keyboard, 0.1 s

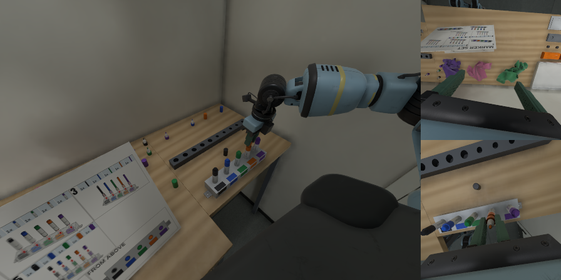R 148 396 431, -10 99 11, 76 0 65, 19. L -502 34 28, 0 100 0, -86 0 -51, 110. Base. Head -31 42. Camera 525, 0 67 74, 100 0 0

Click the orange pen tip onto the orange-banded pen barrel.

R> f6 x19
